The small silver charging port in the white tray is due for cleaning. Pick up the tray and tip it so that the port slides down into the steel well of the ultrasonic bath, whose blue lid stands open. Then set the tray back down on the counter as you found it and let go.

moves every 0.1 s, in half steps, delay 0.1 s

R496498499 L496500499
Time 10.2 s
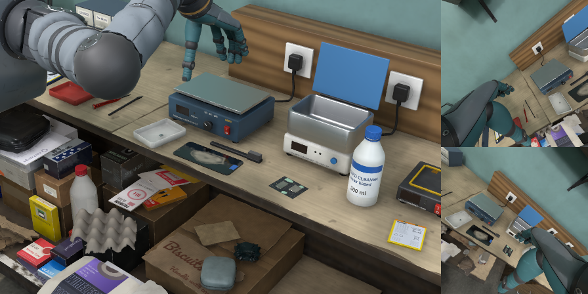C531 R501607505500600500560500580096t515488623i521606624m504606625r487607622l472604602e470573422 L443593578500600500440500420096t515512623i521394624m504394625r487393622l472396602e375559598

Rm500498500
Ri498500500m500481499r500489501l500498501
Ri496500500m500456485r500458494l502476507
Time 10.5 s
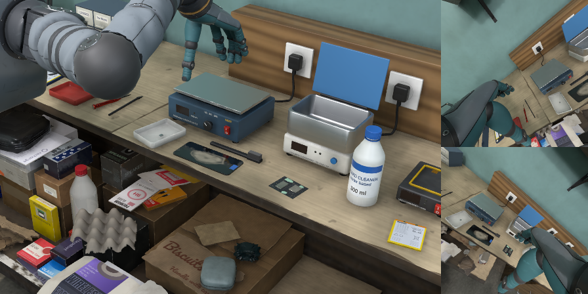C531 R501607505499600500560501580096t515488623i521606624m504605625r487606622l472604602e470573422 L443593578500600500440500420096t515512623i521394624m504394625r487393622l472396602e375559598

Ri495500500m502444462r502436467l506446496
Rm502458456r503448447l507438468
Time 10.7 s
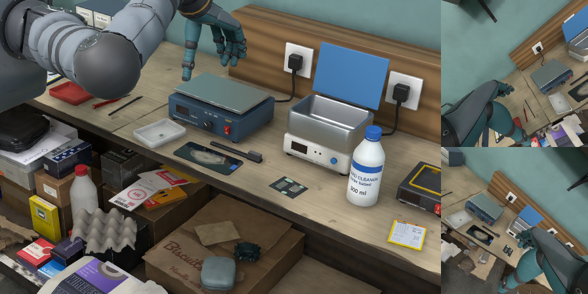C531 R501607505499600500560501580087t515488623i518605624m504574618r487579621l473590608e470573422 L443593578500600500440500420096t515512623i521394624m504394625r487393622l472396602e375559598

Ri498500500m502481468r502475456l504461454
Rl502488462
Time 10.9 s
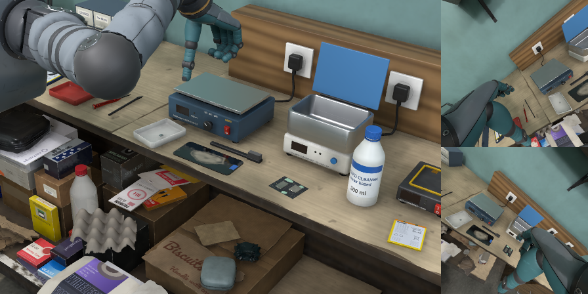C531 R501607505499600500560501580072t515488623i516604624m506546586r490540581l478542588e470573422 L443593578500600500440500420096t515512623i521394624m504394625r487393622l472396602e375559598

Rm500499493
Rm500500495r500501495l501500494
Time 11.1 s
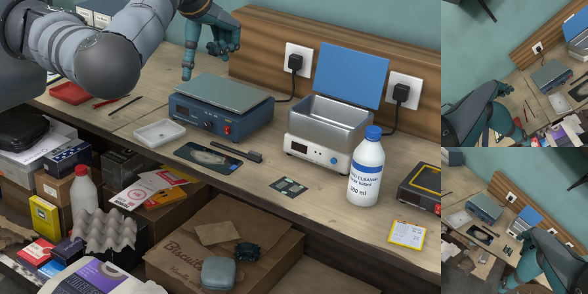C531 R501607505500600500560500580072t515488623i516605624m506544579r490539571l478539563e470573422 L443593578500600500440500420096t515512623i521394624m504394625r487393622l472396602e375559598

R497500501r500500498l500500498
R499504504499496497500r500500498
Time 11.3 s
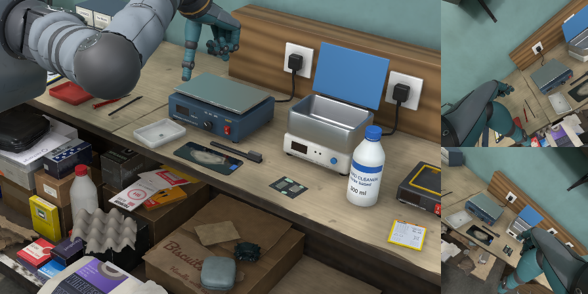C531 R501607505500600500560500580072t515488623i516605624m506544575r490540568l479539560e470573422 L443593578500600500440500420096t515512623i521394624m504394625r487393622l472396602e375559598

R503508510496492494500r500500498
R506512515492486491500r500500498
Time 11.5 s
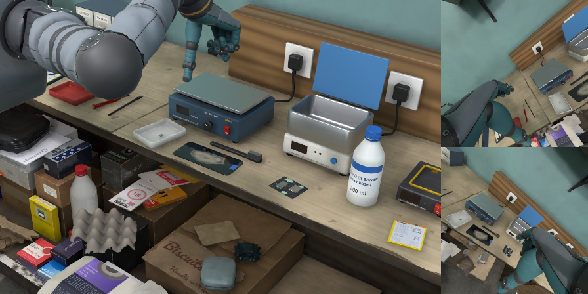C531 R502607506501600499559500581072t515488623i516605624m506544574r490539568l479539560e471573423 L443593578500600500440500420096t515512623i521394624m504394625r487393622l472396602e375559598

R509518522491480489500r500501499
R511524529490476486500r500501499
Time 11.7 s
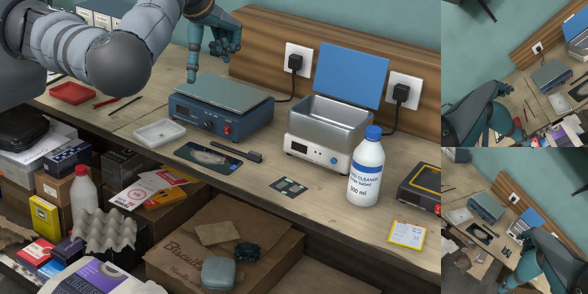C531 R503609508505600496554501584072t515488623i516605624m506544574r490539567l478539560e473573424 L443593578500600500440500420096t515512623i521394624m504394625r487393622l472396602e375559598

R511530536488470485500
R510536544489466483500e549508536
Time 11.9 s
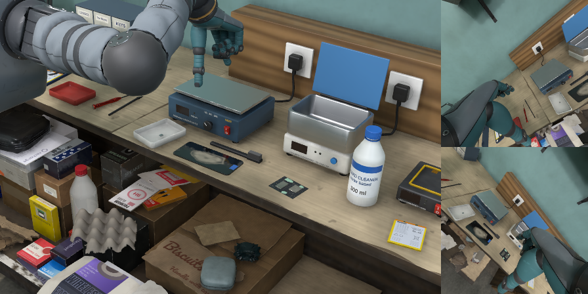C531 R505612511510599492545502589072t515488623i516605624m506544574r490540566l478539560e478574427 L443593578500600500440500420096t515512623i521394624m504394625r487393622l472396602e375559598

R508544551489462482500e552514541
R502550556490458480500e553526548
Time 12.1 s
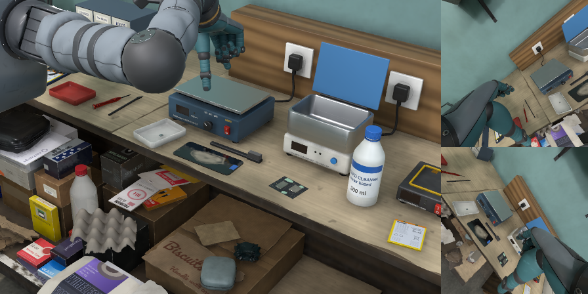C531 R507617516518598489532504595072t515488623i516605624m506544574r490540566l478539560e483575431 L443593578500600500440500420096t515512623i521394624m504394625r487393622l472396602e375559598

R496556562494454481500
R488564566496452480500
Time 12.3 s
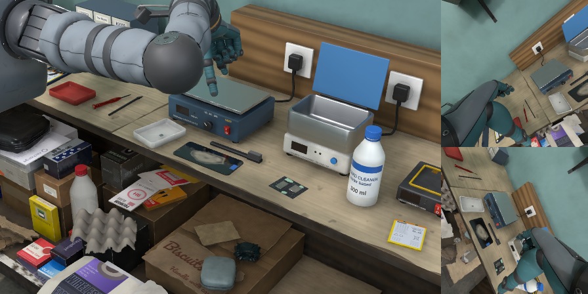C531 R508623523527596490516506599072t515488623i516605624m506544574r490540566l478539560e489578436 L443593578500600500440500420096t515512623i521394624m504394625r487393622l472396602e375559598

R479568569498450480500
R468572569500450481500
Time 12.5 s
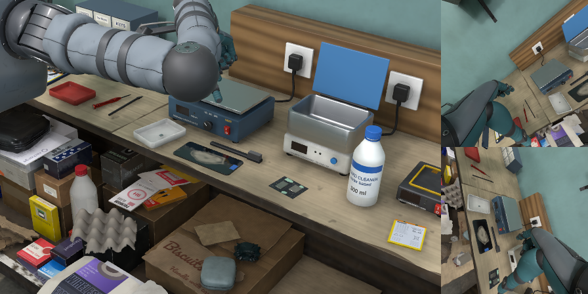C531 R507630531535593494497507600072t515488623i516605624m506544574r490540566l478539560e495583442 L443593578500600500440500420096t515512623i521394624m504394625r487393622l472396602e375559598

R460574569504454482500e522582552
R450572565508456484500e509594548
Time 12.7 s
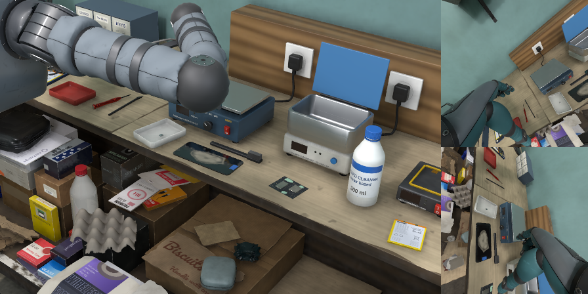C531 R503639539542591502479508597072t515488623i516605624m506544574r490540566l478539560e499590448 L443593578500600500440500420096t515512623i521394624m504394625r487393622l472396602e375559598

R441570560510458484500e496596543
R436564556513462486500e483594537
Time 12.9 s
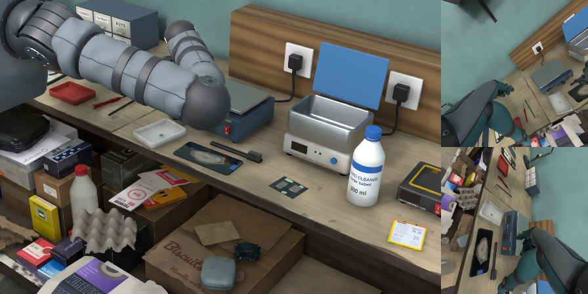C531 R498647547546588512463507593072t515488623i516605624m506544574r490540566l478539560e500601454 L443593578500600500440500420096t515512623i521394624m504394625r487393622l472396602e375559598

R434560551515466486500e471594530
R432554544515472486500e460590524
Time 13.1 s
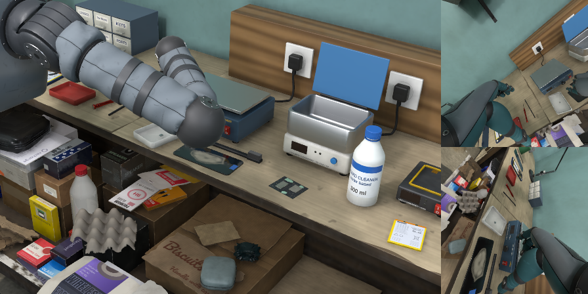C531 R491654554548585523451505587072t515488623i516605624m506544574r490540566l478539560e498611458 L443593578500600500440500420096t515512623i521394624m504394625r487393622l472396602e375559598

R433546536515476488500e451584519
R435540529515480488500e445576513
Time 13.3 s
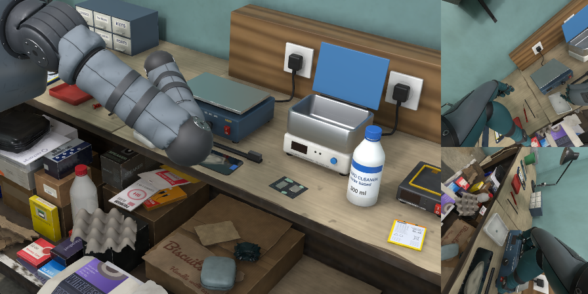C531 R484660559550580533442503582072t515488623i516605624m506544574r490540566l478539560e494621461 L443593578500600500440500420096t515512623i521394624m504394625r487393622l472396602e375559598

R439534524514486490500e444566508
R445528519511490491500e443556506
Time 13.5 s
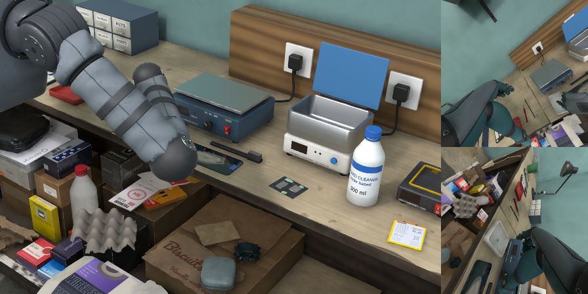C531 R477664562550576540437501577072t515488623i516605624m506544574r490540566l478539560e487630462 L443593578500600500440500420096t515512623i521394624m504394625r487393622l472396602e375559598

R452522515510492491500e444546504
R461516510510494491500e449538502
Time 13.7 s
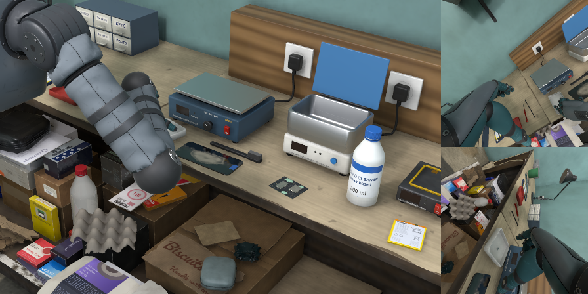C531 R471667564551573545434500575072t515488623i516605624m506544574r490540566l478539560e481637462 L443593578500600500440500420096t515512623i521394624m504394625r487393622l472396602e375559598

R468514506507496492500e456530500 L498500499
R473510504504498495500e464522500
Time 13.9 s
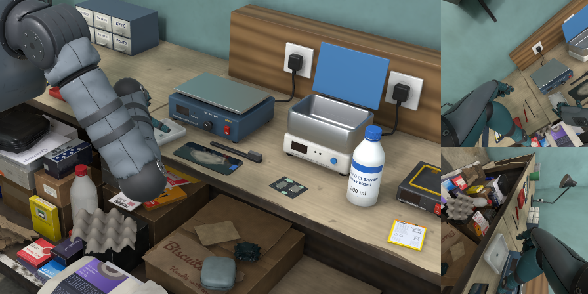C531 R467669566553570549433500574072t515488623i516605624m506544574r490540566l478539560e475641462 L443593578500600500440500420096t515512623i521394624m504394625r487393622l472396602e375559598

R480506504503498497500e472514501
R487504502
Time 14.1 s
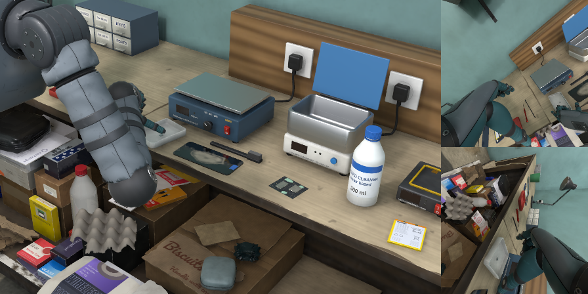C531 R465670566554568550432500573072t515488623i516605624m506544574r490540566l478539560e470644462 L443593579500600500440500420096t515512623i521394624m504394625r487393622l472396602e375559598

R494500500503500499500
hold
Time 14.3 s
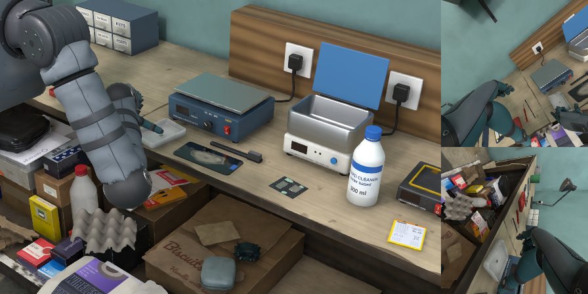C531 R464670567554567551432500573072t515488623i516605624m506544574r490540566l478539560e468644462 L443593579500600500440500420096t515512623i521394624m504394625r487393622l472396602e375559598

R499498497500500500500
hold
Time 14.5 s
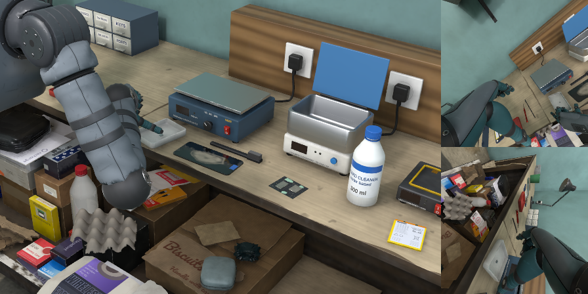C531 R464670567554567551432500573072t515488623i516605624m506544574r490540566l478539560e468645462 L443593579500600500440500420096t515512623i521394624m504394625r487393622l472396602e375559598

hold
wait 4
R501512503
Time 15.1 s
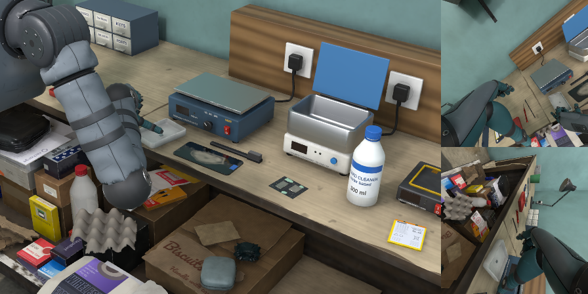C531 R464670566554567551432500573072t515488623i516605624m506544574r490540566l478539560e468644462 L443593579500600500440500420096t515512623i521394624m504394625r487393622l472396602e375559598

R506528506
R510536508
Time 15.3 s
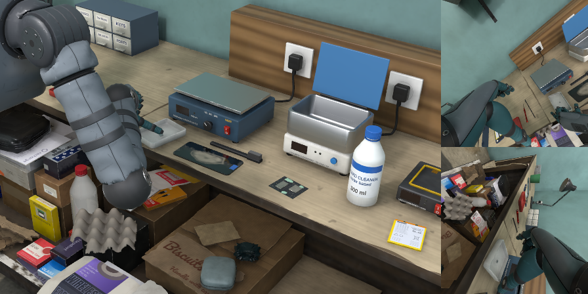C531 R464671567554567551432500573072t515488623i516605624m506544574r490540566l478539560e468645462 L443593578500600500440500420096t515512623i521394624m504394625r487393622l472396602e375559598

R509538510
R508534509
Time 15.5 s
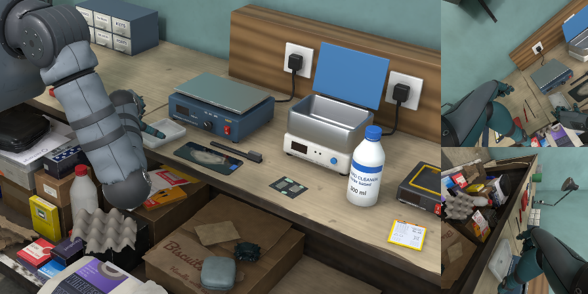C531 R465675568554567551432500573072t515488623i516605624m506544574r490540566l478539560e468645462 L443593579500600500440500420096t515512623i521394624m504394625r487393622l472396602e375559598

R506528506
R503520503
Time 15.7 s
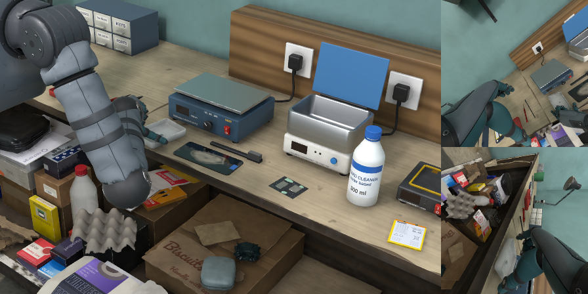C531 R466679569554567551432500573072t515488623i516605624m506544574r490540566l478539560e468645463 L443593579500600500440500420096t515512623i521394624m504394625r487393622l472396602e375559598

R502512501
R502506501
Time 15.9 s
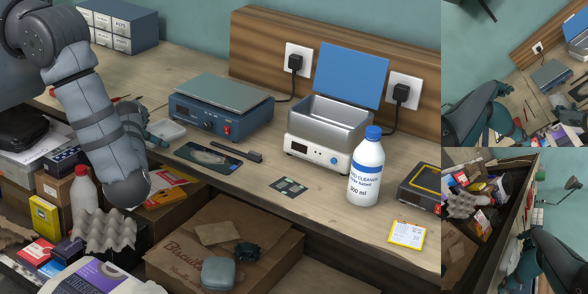C531 R467681570554567551432500573072t515488623i516605624m506544574r490540566l478539560e468645464 L443593579500600500440500420096t515512623i521394624m504394625r487393622l472396602e375559598

hold
hold
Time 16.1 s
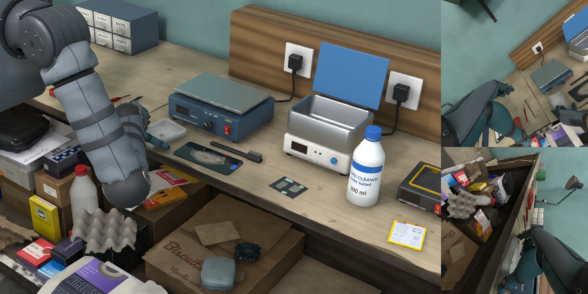C531 R467682570554567551432500573072t515488623i516605624m506544574r490540566l478539560e468645464 L443593578500600500440500420096t515512623i521394624m504394625r487393622l472396602e375559598

hold
Rt500505501i499495501
Rt500511501i499489501
Rt500511501i500488501
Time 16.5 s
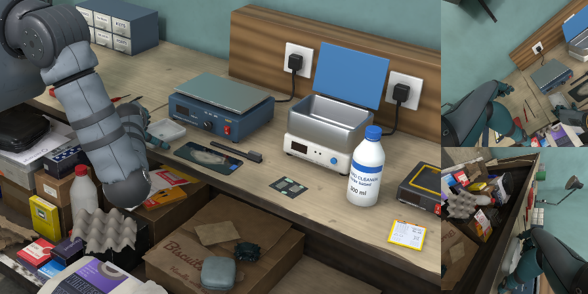C531 R467682570554567551432500573070t515489623i515604624m506544574r490540566l478539560e468645464 L443593579500600500440500420096t515512623i521394624m504394625r487393622l472396602e375559598

Rt500513500i500487500
Rt500512500i500488500
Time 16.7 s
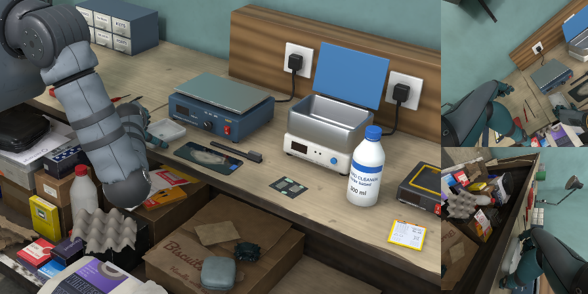C531 R467682570554567551432500573057t515497624i515595625m506544574r490540566l478539560e468645464 L443593579500600500440500420096t515512623i521394624m504394625r487393622l472396602e375559598

Rt500507501i500493501
Rt501522500i502478500m500500497r500500498l501500498
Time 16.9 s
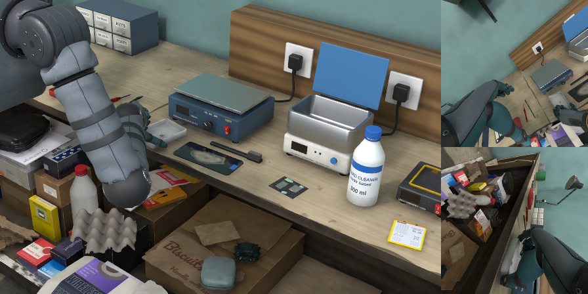C531 R467682570554567551432500573052t515501624i515591625m506544574r490540566l478539560e468645464 L443593579500600500440500420096t515512623i521394624m504394625r487393622l472396602e375559598

Rt502537497i503464496r500500497
Rt502541495i503459494m500500497l501500497
Rt502543494i503459493m500500497r500500497l501500497
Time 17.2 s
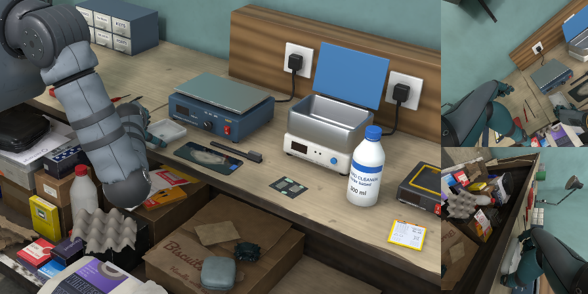C531 R467682570554567551432500573051t516501624i515590625m506544572r490540564l479539558e468645464 L443593579500600500440500420096t515512623i521394624m504394625r487393622l472396602e375559598

R499494497m500500497r500500497
R499484497m500500497l501500498
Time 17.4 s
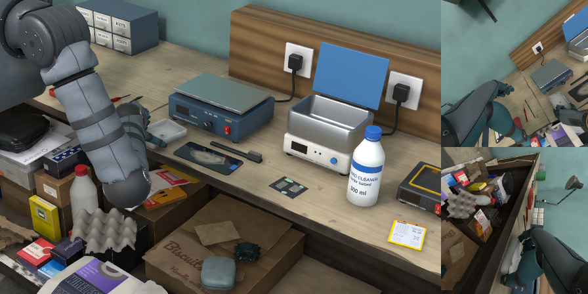C531 R467682570554567551432500573050t515502625i514590625m506544571r490540563l479539557e468645464 L443593579500600500440500420096t515512623i521394624m504394625r487393622l472396602e375559598

R498470499i504459493m500500497r500500497l500500498
R498458499
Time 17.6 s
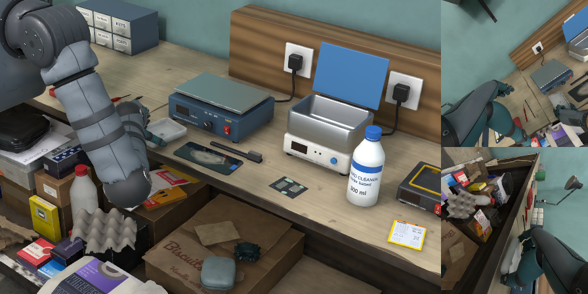C531 R467681570554567551432500573050t516502625i514590625m506544569r490540561l479539555e468645464 L443593579500600500440500420096t515512623i521394624m504394625r487393622l472396602e375559598

R501442498m501500497r500501497l500500498
R503428497500502500500
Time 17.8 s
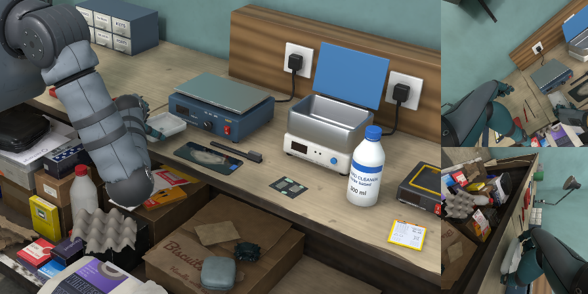C531 R467676570554567551432500573050t516502625i514590625m506544567r490540560l479539554e469645464 L443593579500600500440500420096t515512623i521394624m504394625r487393622l472396602e375559598

R510418497500508500500t501542494m500500497r500501498l500501498e513500519
R519410494500514500500
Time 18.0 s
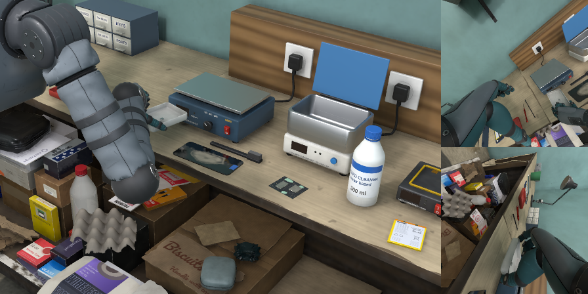C531 R468668570555567550432500573050t516502625i514590625m507544565r490541558l479539553e472644465 L443593579500600500440500420096t515512623i521394624m504394625r487393622l472396602e375559598

R535410491500516500500
R554420485501518498500m500501499r500501499l500501499
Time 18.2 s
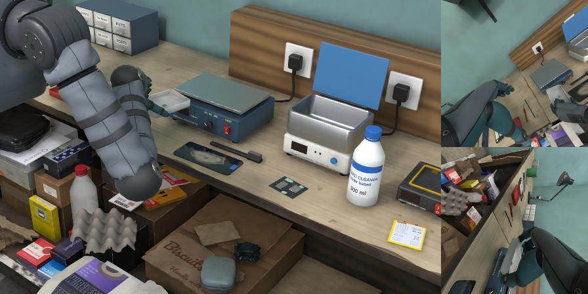C531 R470658569557567548436500577050t515502625i514590625m506544564r490541557l479540552e473644468 L443593579500600500440500420096t515512623i521394624m504394625r487393622l472396602e375559598

R572436480501520498500
R586452479500520500500
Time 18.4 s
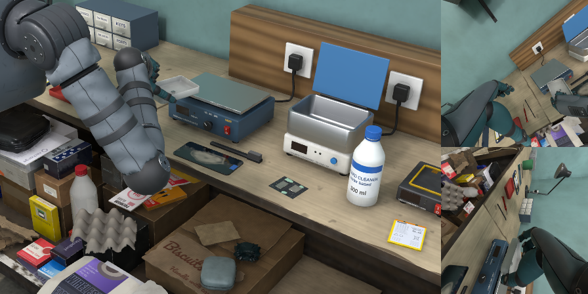C531 R476649567560567544441500581050t515502625i514590625m506544563r490541557l478540552e477642470 L443593579500600500440500420096t515512623i521394624m504394625r487393622l472396602e375559598

R592468479500520500500r499501499l500501500
R596480478500520500500e525474483
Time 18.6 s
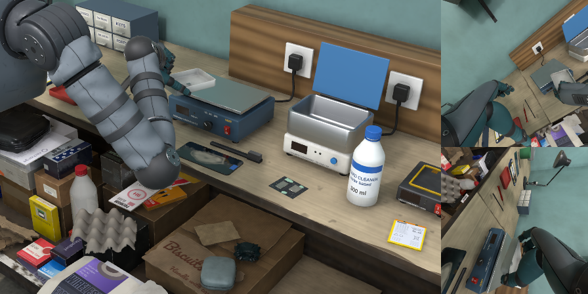C531 R486644565563567539448500585051t515502625i514590625m506545563r490542556l478541551e481638469 L443593579500600500440500420096t515512623i521394624m504394625r487393622l472396602e375559598

R598486479500518500500e518478483
R598492481501518498500
